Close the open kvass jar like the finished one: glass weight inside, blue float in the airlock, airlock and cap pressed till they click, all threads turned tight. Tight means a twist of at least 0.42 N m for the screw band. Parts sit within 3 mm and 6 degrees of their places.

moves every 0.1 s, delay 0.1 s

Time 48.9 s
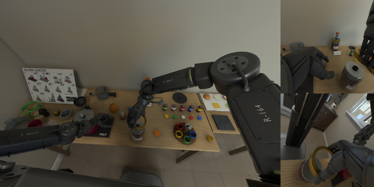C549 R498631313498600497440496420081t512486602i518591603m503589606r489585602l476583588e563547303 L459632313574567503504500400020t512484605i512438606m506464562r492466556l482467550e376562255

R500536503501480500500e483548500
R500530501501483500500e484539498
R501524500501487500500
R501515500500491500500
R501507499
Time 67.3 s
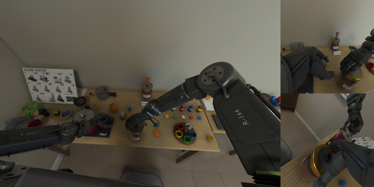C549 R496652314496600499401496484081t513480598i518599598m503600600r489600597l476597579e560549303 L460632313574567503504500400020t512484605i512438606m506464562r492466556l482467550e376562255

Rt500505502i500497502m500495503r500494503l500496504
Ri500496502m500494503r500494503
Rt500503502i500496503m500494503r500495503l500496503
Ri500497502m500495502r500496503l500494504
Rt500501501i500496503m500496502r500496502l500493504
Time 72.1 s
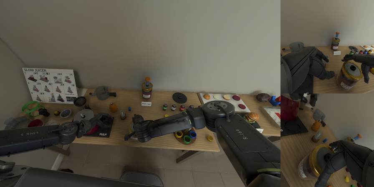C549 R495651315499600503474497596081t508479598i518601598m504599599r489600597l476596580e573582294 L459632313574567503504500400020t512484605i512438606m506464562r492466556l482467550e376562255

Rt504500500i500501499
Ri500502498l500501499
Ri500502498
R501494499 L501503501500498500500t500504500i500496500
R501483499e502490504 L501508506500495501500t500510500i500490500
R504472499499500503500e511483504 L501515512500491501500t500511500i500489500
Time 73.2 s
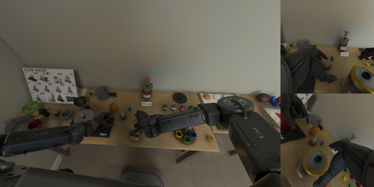C549 R502638314484599499475497597081t513479598i518599600m504600599r489600597l476597579e592574290 L459643323571568519526500403037t512495605i512426606m506464562r492466556l482467550e381576260

R553491493493501524500 L501536530499477503500
R553494493493501524500 L500536530499477503500
R553495493493501523500 L500534529499478503500
R553496493493501523500 L501531526499480503500
R552496493494501523500 L501526523499483503500
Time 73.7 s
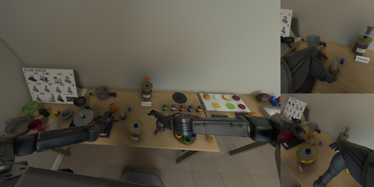C549 R522634312453588490477499597081t513479598i518599600m504600599r489600597l476597579e617570267 L459658336559571537554499416037t513495605i512426606m506464562r492466556l482467550e391591267

R549497493494501522500 L500522519499486502500
R544497494495501520500 L500515513500489501500
R537498495496501517500 L500508507
R526498497497501513500
R514499497
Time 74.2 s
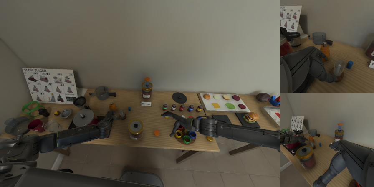C549 R539633309430570485478500598081t513479598i518599600m504600599r489600597l476597579e625562254 L458665343551573546567500426037t513495605i512426606m506464562r492466556l482467550e397598269

R505499498
hold
hold
hold
hold
hold
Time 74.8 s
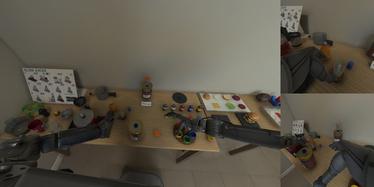C549 R542632309427566484479500598081t513479598i518599600m504600599r489600597l476597579e625561254 L458665343551573546567500426037t513495605i512426606m506464562r492466556l482467550e397598269

R498501499 L499500500
hold
hold
L499499499
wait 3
L503505502
L507511505
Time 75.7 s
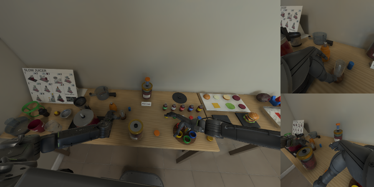C549 R541633309427566484479500598081t513479598i518599600m504600599r489600597l476597579e625562254 L458665343551573546567500426037t513495605i512426606m506464562r492466556l482467550e397598269

L511516509
L513517510e520517504
L513517510e520516503
L512516508
L510513507
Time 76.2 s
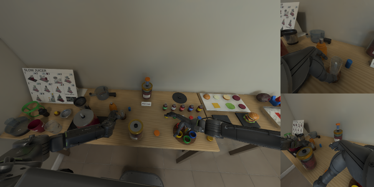C549 R541633309427566484479500598081t513479598i518599600m504600599r489600597l476597579e625562254 L463672347551572546567500426037t513495605i512426606m506464562r492466556l482467550e405604270

L508511506
hold
hold
hold
hold
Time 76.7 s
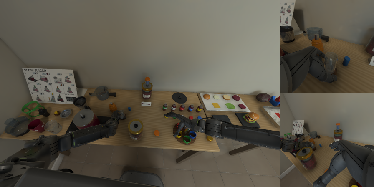C549 R541633309427566484479500598081t513479598i518599600m504600599r489600597l476597579e625562254 L465675349551573546567500426037t513495605i512426606m506464562r492466556l482467550e408607271

Lt500499500i500501500
Lt500496500i500503500
hold
Li500503500
Lt500497500i500504500
Lt500497500
Lt500496500i500504500
Lt500496500i500505500
Lt500496500i500505500
Lt500496500i500506500
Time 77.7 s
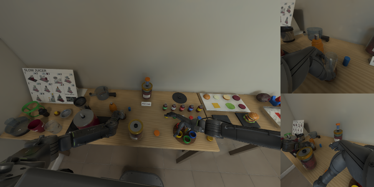C549 R541633309427566484479500598081t513479598i518599600m504600599r489600597l476597579e625562254 L465675349551573546567500426024t513486605i512436606m506464562r492466556l482467550e408607271

Lt499496500i500506500
Lt499496500i500507500
Lt500498500i500507500
Lt501495499i501506499r500500499
Lt501486497i502513496m500500498r500500498l500500498
Lt502478494i503519493m500500497r500500497
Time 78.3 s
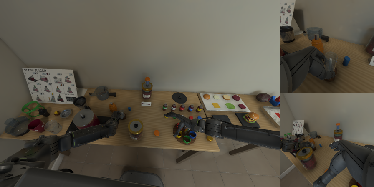C549 R541633309427566484479500598081t513479598i518599600m504600599r489600597l476597579e625562254 L465675349551573546567500426018t513484605i513442606m506464562r492466555l482467550e408607271

Lt502477494i503520493l500500498
Lt502477494i503521493m500500497r500500498l500500498
L500498499m500500497r500500498
L500490499r500500498l500500498
L500480499m500500497r500500498
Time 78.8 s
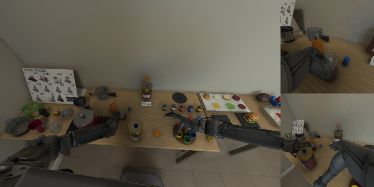C549 R541633309427566484479500598081t513479598i518599600m504600599r489600597l476597579e625562254 L465675349551573546567500426017t513483605i512443605m506464557r492466552l482467547e408606271

L500467499500501500500
L501456497500503500500t501477493m500500497r500500498l500499498
L506447491500505500500e476476505
L512441485500507500500
L519442475500508500500m500499499r499499498l500499499
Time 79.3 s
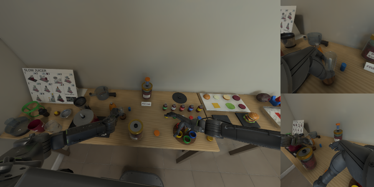C549 R541633309427566484479500598081t513479598i518599600m504600599r489600597l476597579e625562254 L466659348552573545565500424016t513482604i512443605m506464554r492466549l482466544e400599272

L526446467500509500500
L531452460500509500500
L535457456500508500500e499497502
L538464453500508500500
L539469452500508499500t501478494i504522492m500499500r500499499
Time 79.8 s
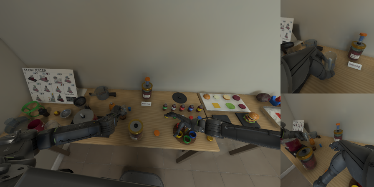C549 R541633309427566484479500598081t513479598i518599600m504600599r489600597l476597579e625562254 L478639334556573538556500417017t513482604i512442605m506463553r491465547l482465543e397595272

L538478454500508499500
L533489459500507499500
L525502469500506500500
L516511480500505500500e509510498
L508512489
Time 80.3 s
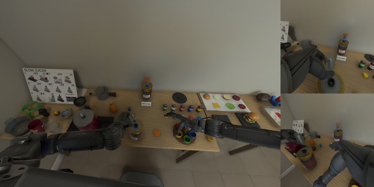C549 R541633309427566484479500598081t513479598i518599600m504600599r489600597l476597579e625562254 L492633317560573533548500412017t512482604i513443605m506462553r491465547l482465543e402602272

hold
hold
hold
hold
Lt503478494r500499500
L499501499500500499500
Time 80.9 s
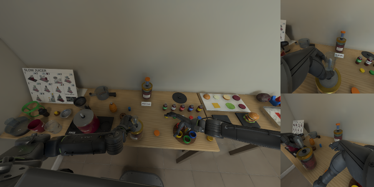C549 R541633309427566484479500598081t513479598i518599600m504600599r489600597l476597579e625562254 L493635315561573531546500411017t512482604i513443605m506462553r491465547l482465543e403602271

L500502499
L500504499499500499500
L500505499
L499506499
L499506499
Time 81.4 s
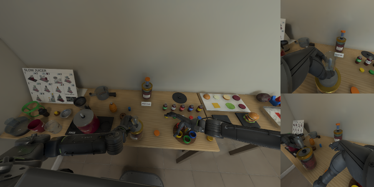C549 R541633309427566484479500598081t513479598i518599600m504600599r489600597l476597579e625562254 L493637315561573531546499411017t513482605i513443605m506462553r491464547l482465543e403603271

L499506499
L500506499
L500506499
L499506499
L499506499
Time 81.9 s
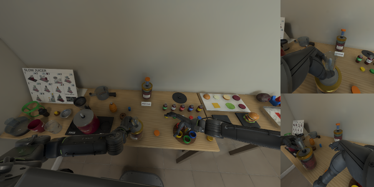C549 R541633309427566484479500598081t513479598i518599600m504600599r489600597l476597579e625562254 L493640315562573531546499411017t513482605i513443605m506462553r491464547l482465543e403603270

L499506499
L500505499
L500505499
L500504499
L499503499
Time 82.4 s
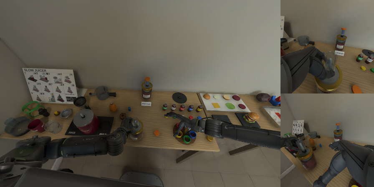C549 R541633309427566484479500598081t513479598i518599600m504600599r489600597l476597579e625562254 L493642315562573531546499411017t513482605i513443605m506462553r491464547l482465543e403604269

hold
hold
hold
L500502499t504468488i505529487
L500504499t504463485i506534484
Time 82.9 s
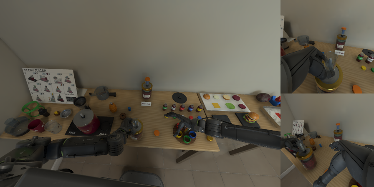C549 R541633309427566484479500598081t513479598i518599600m504600599r489600597l476597579e625562254 L493643315562573531546499411017t514482605i513443605m506462553r491464547l482465543e403604269

L500505499t504462484i507534483
L500507499
L500508500i507534483
L501509500
Lt500463484
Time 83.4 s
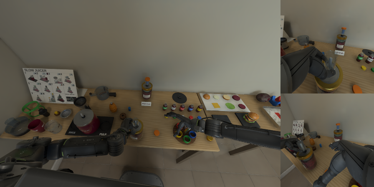C549 R541633309427566484479500598081t513479598i518599600m504600599r489600597l476597579e625562255 L493644316562572531546499411017t517482605i512443605m506462553r491464547l482465543e403604269

hold
hold
L500503499e501499503
L499500499t499471490i505528489
Lt499490498i501510498
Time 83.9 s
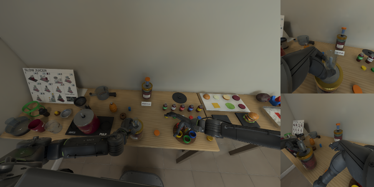C549 R541633309427566484479500598081t513479598i518599600m504600599r489600597l476597579e625562255 L493644316562572531546499411017t517482605i512443605m506462553r491464547l482465543e403604270

Lt500501500i500499500
Lt500501500i500499500
L500501499t500501500i500498500
Lt500501500i500498500
Lt499504499i500495500m500500501r500501501l500501501
Lt496508499i500489500m500501505l500500502
